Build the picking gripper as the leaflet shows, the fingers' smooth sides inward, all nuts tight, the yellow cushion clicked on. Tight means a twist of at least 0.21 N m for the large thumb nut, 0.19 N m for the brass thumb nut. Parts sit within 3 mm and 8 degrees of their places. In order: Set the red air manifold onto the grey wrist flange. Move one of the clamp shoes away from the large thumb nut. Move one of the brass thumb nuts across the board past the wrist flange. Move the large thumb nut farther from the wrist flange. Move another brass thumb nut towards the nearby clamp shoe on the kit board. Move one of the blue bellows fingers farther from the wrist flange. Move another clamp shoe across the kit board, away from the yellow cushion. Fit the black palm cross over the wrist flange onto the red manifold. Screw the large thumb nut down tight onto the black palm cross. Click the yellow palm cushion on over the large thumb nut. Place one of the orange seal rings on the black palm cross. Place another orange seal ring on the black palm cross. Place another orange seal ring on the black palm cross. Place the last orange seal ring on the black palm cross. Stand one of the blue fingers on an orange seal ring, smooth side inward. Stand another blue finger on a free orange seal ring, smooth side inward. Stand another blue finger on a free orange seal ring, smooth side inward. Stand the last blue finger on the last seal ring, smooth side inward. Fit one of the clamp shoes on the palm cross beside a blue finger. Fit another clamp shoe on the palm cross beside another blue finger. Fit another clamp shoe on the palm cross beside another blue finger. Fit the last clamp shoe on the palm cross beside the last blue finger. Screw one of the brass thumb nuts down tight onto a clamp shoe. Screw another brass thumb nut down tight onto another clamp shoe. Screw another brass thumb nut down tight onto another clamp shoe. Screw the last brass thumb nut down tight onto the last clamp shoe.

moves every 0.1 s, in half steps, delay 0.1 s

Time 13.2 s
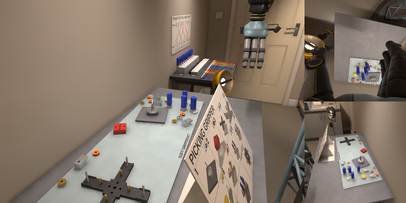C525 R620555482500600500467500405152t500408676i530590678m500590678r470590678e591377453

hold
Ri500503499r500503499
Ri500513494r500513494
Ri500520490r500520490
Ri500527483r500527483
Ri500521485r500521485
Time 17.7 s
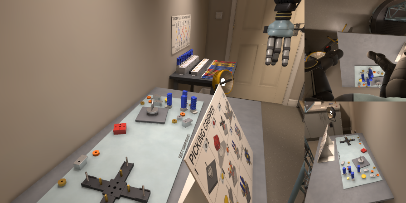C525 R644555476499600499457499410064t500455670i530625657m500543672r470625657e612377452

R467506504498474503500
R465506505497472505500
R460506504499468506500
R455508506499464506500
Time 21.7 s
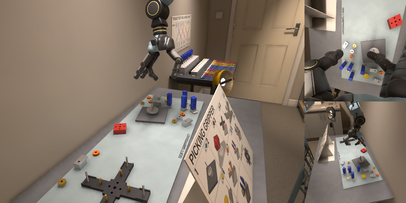C525 R512562452509595469407518531064t500455670i530625657m500543672r470625657e563397463

R439492482501430517500
R440492483501432517500e477512500
R439490485504434516500e478510498
R441490486505438515500
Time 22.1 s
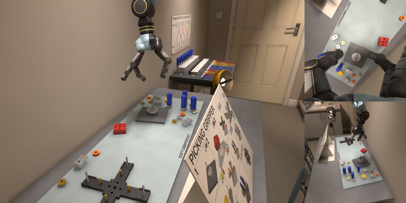C525 R499561449511596475402506481064t500455670i530625657m500543672r470625657e557399463

R442490484503440514500
R442490484503442514500
R445490486503444514500e480508498
R446488484504446512500e482508499
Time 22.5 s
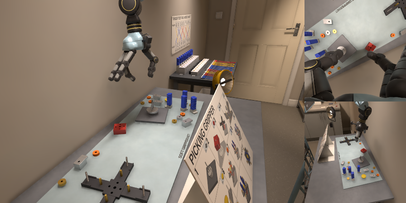C525 R487559446510598482419498441064t500455670i530625657m500543672r470625657e551400462

R450488486506448510500e480510498
R450488486506452510500e480504495
R453488486506456510500e484502495
R456488488506458510500e482502494
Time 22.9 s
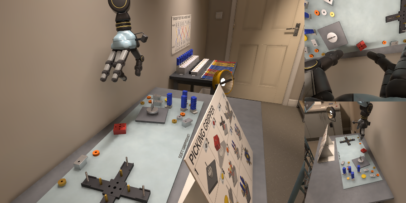C525 R476556444508599489447495415064t500455670i530625657m500543672r470625657e547402461

R459488487505460508500e484504495
R461488488505464508500e484504495
R464490490505466508500e486504496
R467490492506470506500e488504497
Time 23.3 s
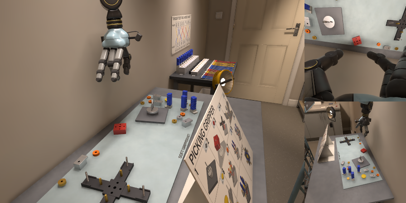C525 R468554441505600494474495404064t500455670i530625657m500543672r470625657e544403460

R470490492504474505500
R473490491504476505500
R476492493504480505500
R481494493502482504500e494504499
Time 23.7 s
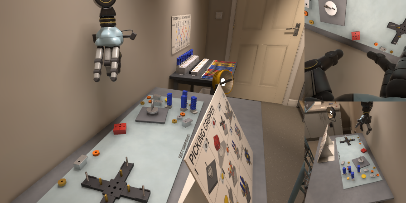C525 R461552440502600498494498400064t500455670i530625657m500543672r470625657e541404459

R484494495502486504500e499506502
R488496497502490501500
R492496498502492501500
R495498497
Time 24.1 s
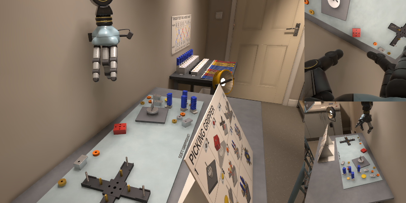C525 R458551439501600500505500400064t500455670i530625657m500543672r470625657e540404459

hold
hold
hold
R500506500e502506501
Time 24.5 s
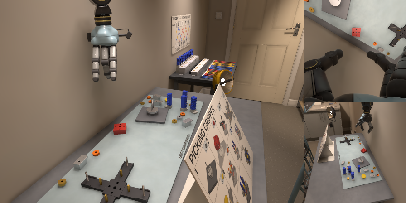C525 R457551439500600500506500400064t500455670i530625657m500543672r470625657e540404459

R500518500e502520501
R500534500e502534501
R500546500e500544500
R501556498e497550501
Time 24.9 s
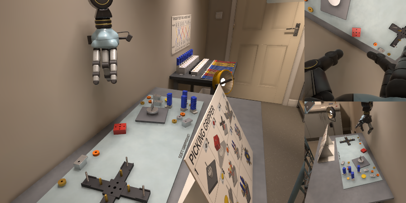C525 R457554439500600500506500400064t500455670i530625657m500543672r470625657e540408459

R501554498e497550501
R500548500e500546500
R500546500e500546500
R500544500e500544500
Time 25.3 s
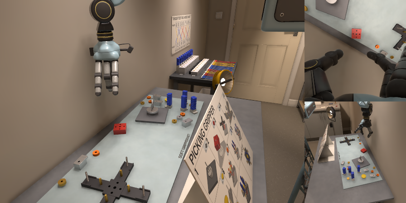C525 R457565439500600500506500400064t500455670i530625657m500543672r470625657e539418459

R500542500e500542500
R500540500e500540500
R501540498e500540500
R500538500e500540500
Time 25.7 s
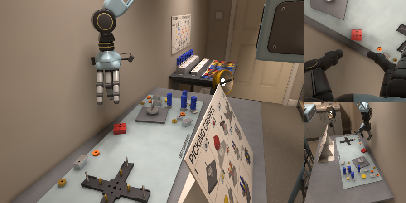C525 R457574439500600500506500400064t500455670i530625657m500543672r470625657e539427459

R500538500e500540500
R500538500e500538500
R501532498e503534499
R500520500e505524499
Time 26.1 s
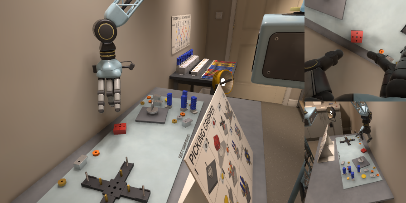C525 R457582439500600500506500400064t500455670i530625657m500543672r470625657e539435459

R500506500e505510499
hold
hold
hold
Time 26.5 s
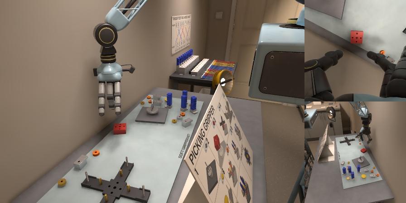C525 R457584438500600500506500400064t500455670i530625657m500543672r470625657e540438459

hold
R507518497
R513538494
R516556493
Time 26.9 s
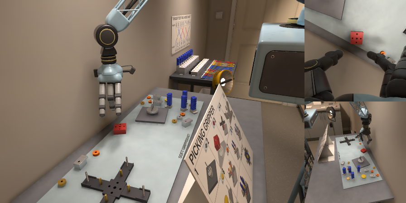C525 R458587438500600500506500400064t500455670i530625657m500543672r470625657e540439459

R516562493502498501500e488538509
R510566494
R505566499
R500558500
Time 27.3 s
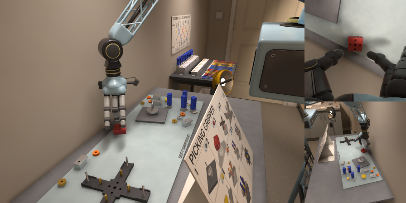C525 R460600437500600500507500400064t500455670i530625657m500543672r470625657e537446461

R500546500
R500526500
hold
hold
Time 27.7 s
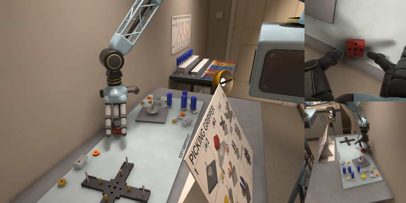C525 R460608437500600500507500400064t500455670i530625657m500543672r470625657e533452461

hold
R498520499e500520504
R498540499
R500552500497502501500
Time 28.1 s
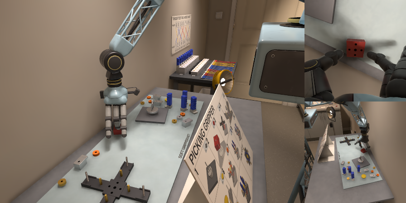C525 R460610437500600500507500400064t500455670i530625657m500543672r470625657e533454461

R500548500499502502500
R500530500
R499512497
hold
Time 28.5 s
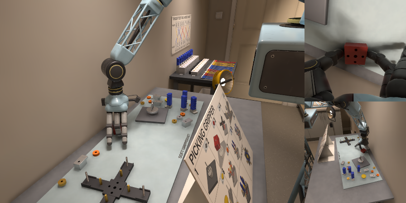C525 R460618437499600500506500400064t500455669i530625657m500543672r470625657e531460461

Rt500502497m500498497
Rt500506492m500495492
hold
Rm500496493
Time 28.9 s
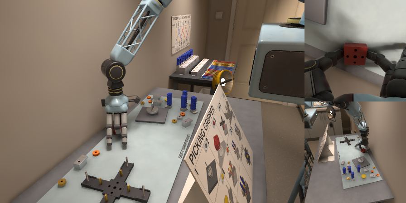C525 R460618437499600500506500400055t500459665i530625657m500538666r470625657e530461461

Rt500500501m500498498
Rt500500505i500498502m500494500r500498502
Rt500505504i500494505m500488499r500494505
Rt500510501i500493506m500484496r500493506
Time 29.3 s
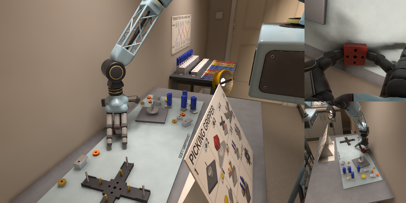C525 R460618437499600500506500400053t500460665i530624658m500536664r470624658e531461461

R500496500i500492506r500492506
R500480500t500512495i500492506m500485493r500492506
R503460502i500492506r500492506e517472503
R512442514500502500500i500492505r500492505e531462507
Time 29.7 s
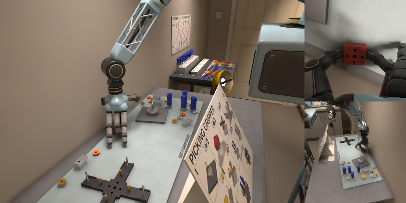C525 R460616437499600500506500400050t500461666i530614666m500534663r470614666e531459461

R527436530500506500500t500511495i500492505r500492505
R542434546500512500500i500492505r500492505
R556436559498514499500i500492505r500492505e575446515
R562438567498514499500e584450515
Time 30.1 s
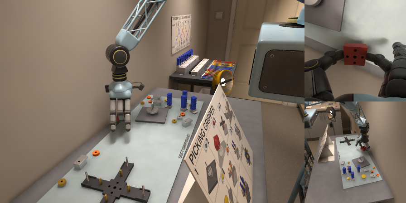C525 R466603444499600501501501400050t500462665i530604672m500535663r470604672e539449463

R564444568498516499500e583454512
R561448566500516500500e577458508
R561458566501516498500e573466506
R562472567500514500500
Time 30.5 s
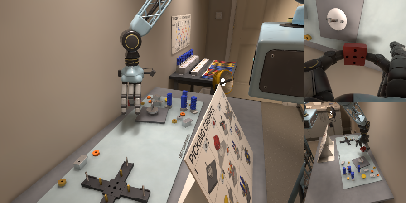C525 R479592457499600500490500401050t500461664i530600675m500535663r470600675e556439465

R562484565500514500500t500511496m500486495
R550492553500512500500
R535496539501510498500
R518500520e519504504
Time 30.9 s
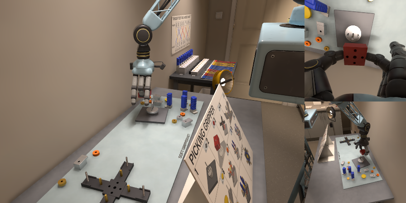C525 R490589469499600500481500402050t500461664i530600675m500535663r470600675e569435466

R508500507e511506504
Re503504502
R498498499500500500500
hold
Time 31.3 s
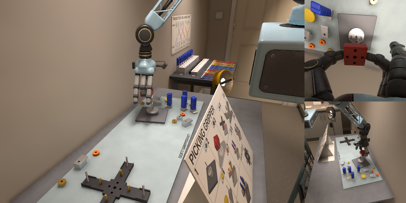C525 R492589471500600500479500402050t500461664i530600675m500535663r470600675e572436467

R503498499
R512502496498500499500
R523506493
R529508490499500497500
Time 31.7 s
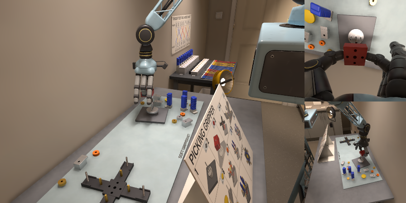C525 R493589471500600500479500402050t500461664i530600675m500535663r470600675e572436467

R529508490m500486496
R517508491
R505506499
R500508500
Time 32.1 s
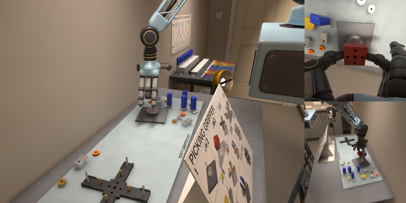C525 R498591469501600500479500402050t500461664i530600675m500535663r470600675e573435467

R500510500
R500512500
R500512500
R500510500
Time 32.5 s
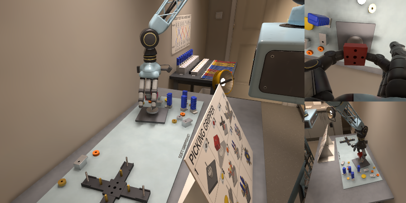C525 R498593469501600500479500402050t500461664i530600675m500535663r470600675e573436467

R501508498
hold
hold
hold
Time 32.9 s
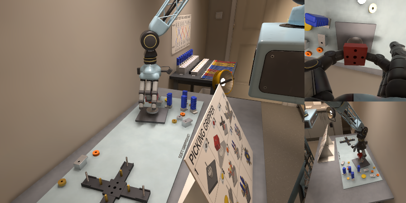C525 R498595469501600500479500402050t500461664i530600675m500535663r470600675e572438467

R498504499
R498512499
R500524500
R500530500
R500532500e497530510
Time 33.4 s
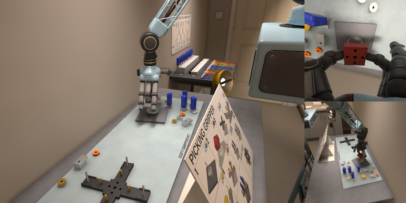C525 R498597469501600500479500402050t500461664i530600675m500535663r470600675e571439468

R500532500e497530510
R500532500e493528508
R500532500e490524506
R501526498e491520504
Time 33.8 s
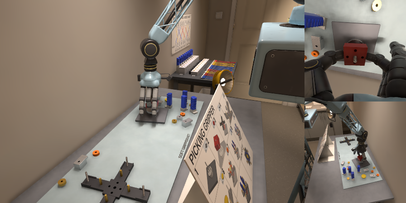C525 R498604469501600499479500402050t500461664i530600675m500535663r470600675e569445470

R500518500500500500500e492512502
hold
hold
hold
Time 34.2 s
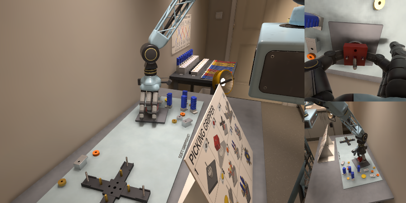C525 R498609469501600499479499402050t500461664i530600675m500535663r470600675e568448470

hold
Rt500506498m500493499
Rt500500501m500499500
Rt500499501m500500501
Rm500500502
R500500500t500500502m500500503
R500496500t500499502m500501503
R500482500t500495507m500504508
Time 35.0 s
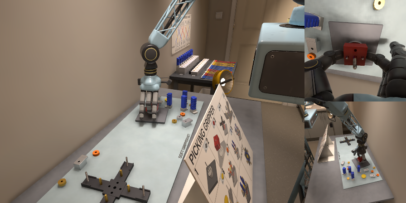C525 R498608469501600499479500402054t500459666i530600675m500537666r470600675e568448470

R500468500t500496506
R500458500t500498503i500508495m500503504r500508495
R504456498500502500500t500502496i500514491m500498496r500514491
R522464487500510500500i500515490m500498496r500515490e521466492
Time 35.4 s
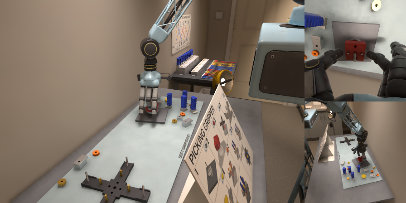C525 R498602469501600499479500402063t500455672i530604672m500541672r470604672e569444469

R542474476500522500500t500503495i500515489r500515489
R571488459500536500500t500501497i500512491m500501499r500512491
R587494447500546500500i500508493r500508493e526450483
R596502441500550500500i500504496r500504496e530460485
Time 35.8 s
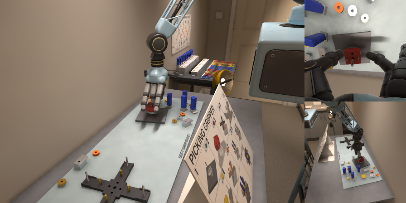C525 R509597463501600500461500408058t500458666i530622659m500539668r470622659e573435467

R597508443497550501500e536474491
R594516444497548501500i500503497r500503497e553498501
R593522446498548499500i500503497r500503497e568516510
R583526451500542500500i500503497r500503497e571532514
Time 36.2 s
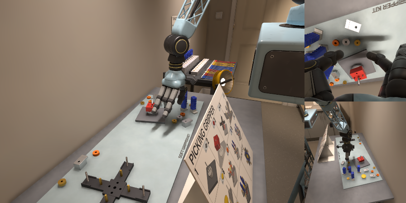C525 R528599451500600500432500427059t500458666i530619662m500540668r470619662e581429465

R566530460500534500500i500503497r500503497e565540516
R541536473500522500500i500507494r500507494e542548516
R518542490e516548516
R504532498i500508493r500508493e502536513
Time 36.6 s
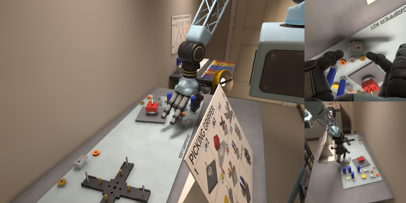C525 R540606444499600500418499443059t500457666i530620661m500540668r470620661e594437468

R500516500i500503497r500503497e499518506
R500502500e502504501
hold
hold
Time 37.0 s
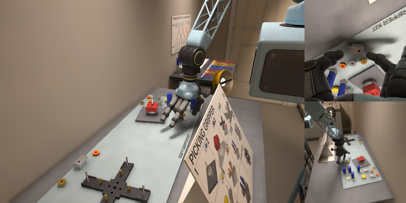C525 R540609444500600500418500443059t500457666i530625657m500540668r470625657e595442470

R500510500
R498528499
R498540499
R498544499501500498500t500501499
